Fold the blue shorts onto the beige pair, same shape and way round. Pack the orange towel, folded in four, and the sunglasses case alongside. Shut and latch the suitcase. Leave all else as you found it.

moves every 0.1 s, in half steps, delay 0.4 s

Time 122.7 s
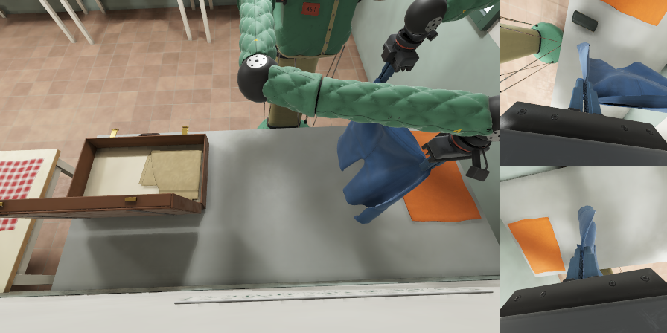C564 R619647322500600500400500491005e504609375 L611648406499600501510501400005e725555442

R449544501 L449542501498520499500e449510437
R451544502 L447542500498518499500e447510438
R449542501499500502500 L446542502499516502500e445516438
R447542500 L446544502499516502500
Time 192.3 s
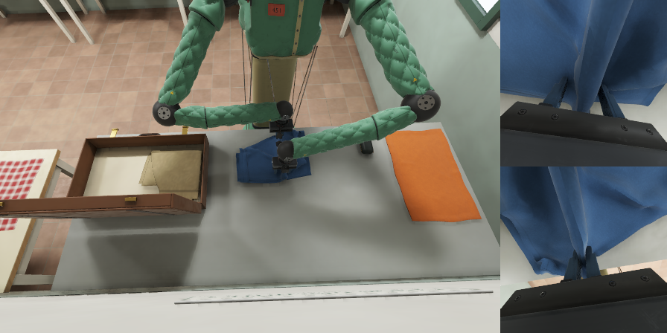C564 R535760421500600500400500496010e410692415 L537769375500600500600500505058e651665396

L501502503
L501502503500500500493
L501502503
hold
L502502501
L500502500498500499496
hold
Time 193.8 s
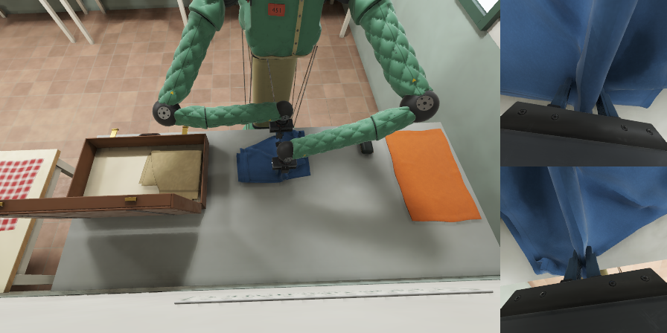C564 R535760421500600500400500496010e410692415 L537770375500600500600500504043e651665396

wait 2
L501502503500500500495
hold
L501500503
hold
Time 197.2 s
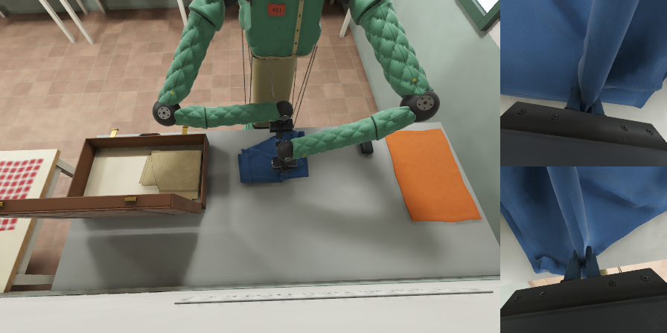C564 R535760421500600500400500496010e410692415 L537769375500600500600500505011e651665396

hold
R500500500500500500524
R500504500
R500510500
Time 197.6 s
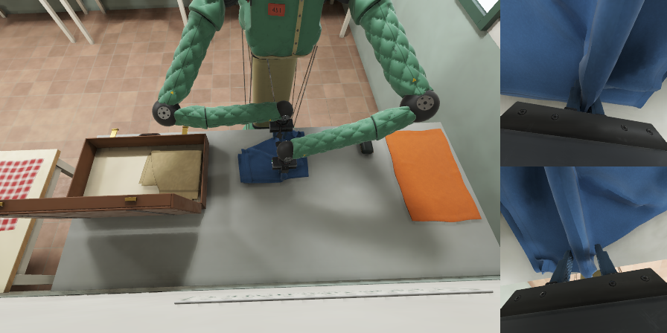C564 R535760421500600500400500496042e411691414 L537769375500600500600500505011e651665396

R500518500
R500524500
R500526500
R500522500
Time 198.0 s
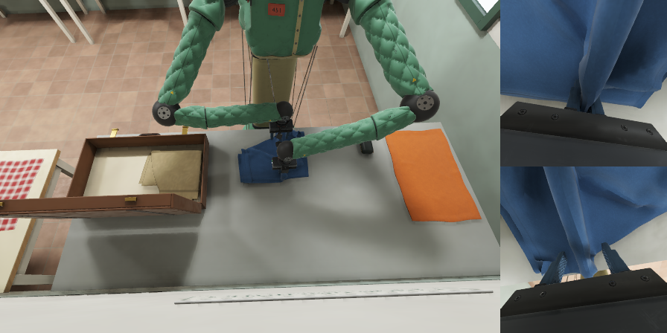C564 R535761421500600500400500496066e410692415 L537769375500600500600500505011e651665396

R502518501
R502514501
hold
hold
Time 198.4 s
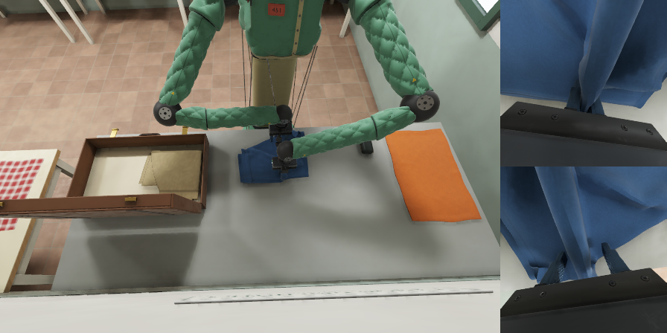C564 R535767420500600500400500496066e411694416 L537769375500600500600500505011e651665396

hold
hold
R501500503
R501502503
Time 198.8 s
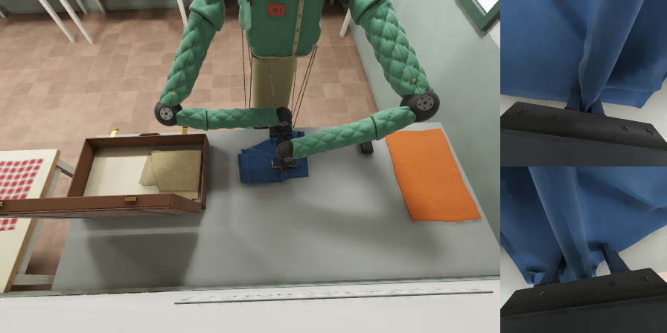C564 R535769420500600500400500496066e411695417 L537769375500600500600500505011e651665396

R499502502
R499502502499500502493
R501502503
hold
R501502503
hold
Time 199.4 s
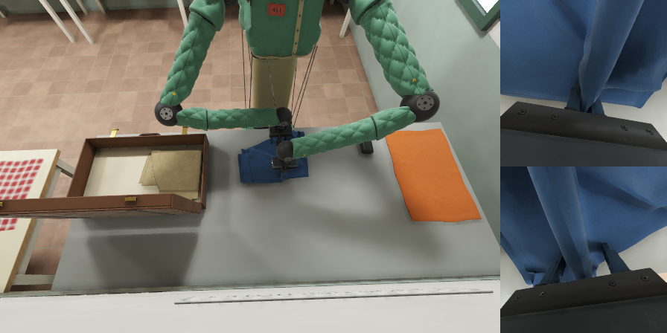C564 R535769420500600500400500496066e411695417 L537769375500600500600500505011e651665396

hold
R499500502500500500496
hold
hold
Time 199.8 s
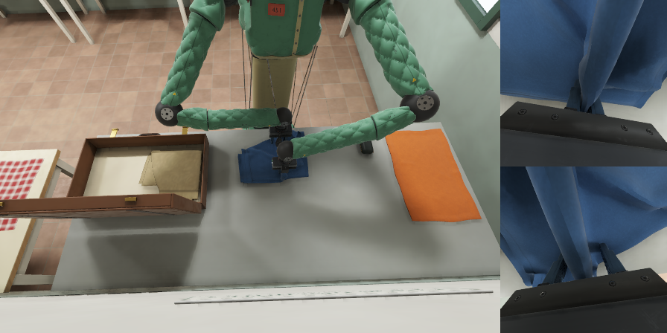C564 R535770420500600500400500496059e411696417 L537769375500600500600500505011e651665396

R502502501
R502502501500500500495
hold
R499500502
hold
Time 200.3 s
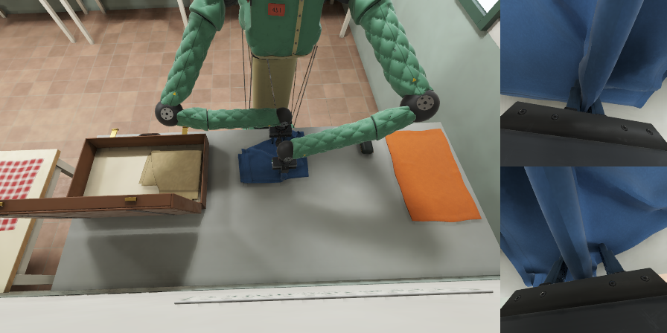C564 R535770420500600500400500496055e411696417 L537769375500600500600500505011e651665396

R499502502500500500495
hold
hold
R501500503
R501500503500500500494
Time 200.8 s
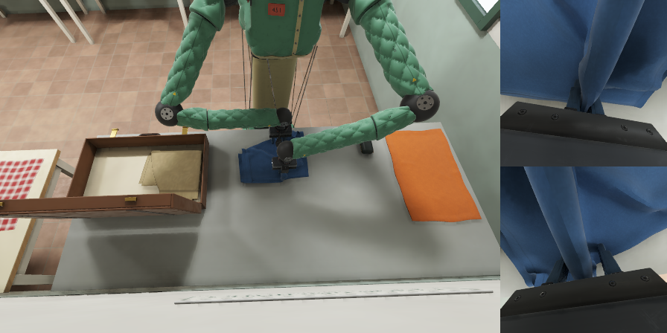C564 R535770420500600500400500496046e411696417 L537769375500600500600500505011e651665396

hold
R499502502
hold
R499500502500500500495
hold
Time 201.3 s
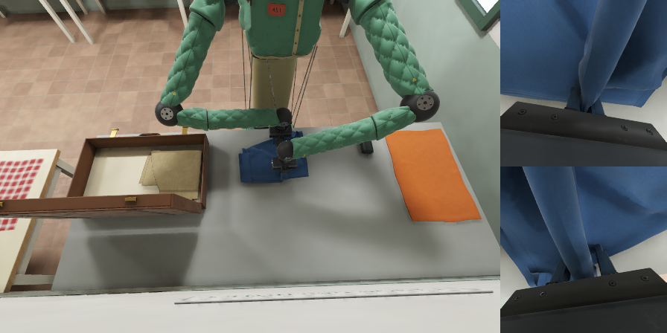C564 R535770420500600500400500496041e411696417 L537769375500600500600500505011e651665396

R501502503
hold
R501500503500500500495
hold
R499502502
hold
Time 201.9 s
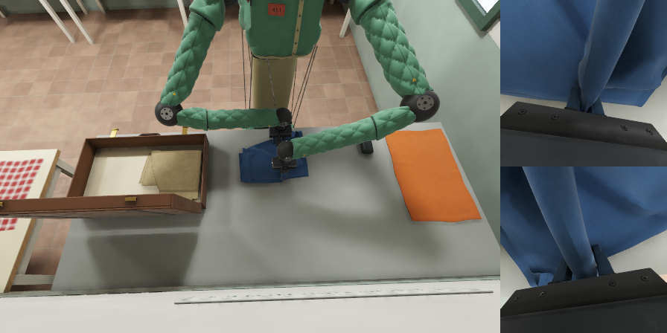C564 R535770420500600500400500496037e411696417 L537769375500600500600500505011e651665396

R499500502500500500494
hold
R501502503
hold
R501500503502500501495
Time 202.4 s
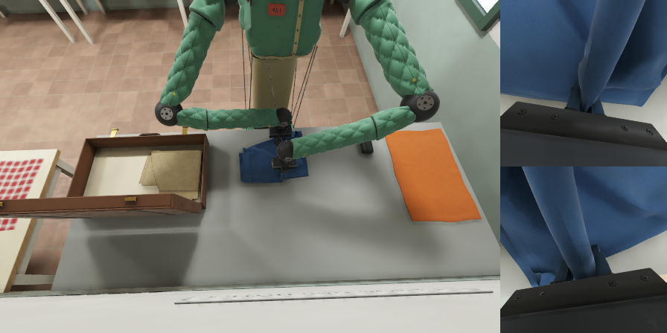C564 R535770420500600500400500496027e411696417 L537769375500600500600500505011e651665396

hold
R499502502500500500494
hold
R501502503500500500494
hold
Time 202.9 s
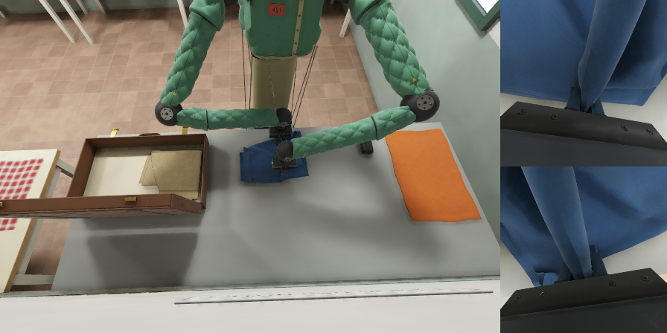C564 R535770420500600501400500496023e411696417 L537769375500600500600500505011e651665396

R501502503500500500492
R501500503500500500492
hold
hold
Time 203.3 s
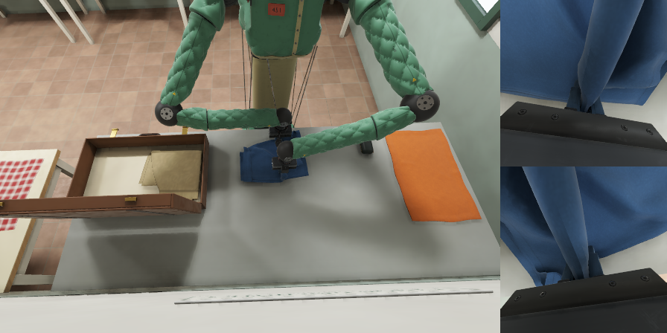C564 R535770420500600500400500496015e411696417 L537769375500600500600500505011e651665396

R501502503500500500495
hold
hold
hold
R502500501
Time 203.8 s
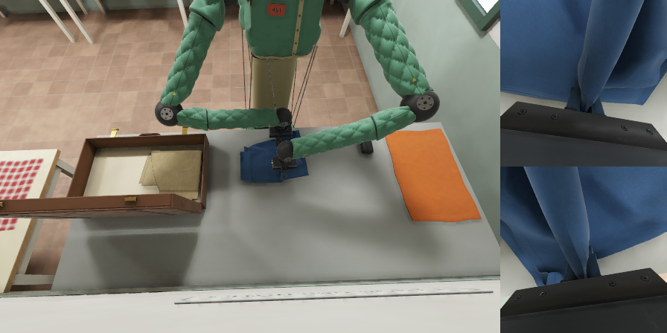C564 R535770420500600500400500496009e411696417 L537769375500600500600500505011e651665396

hold
R501502503
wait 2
R499494502 L501494503
R499484502 L501486503
R501470503 L501472503
R501458503 L501460503
R501452503 L501452503
R501446503e499476482 L500446504
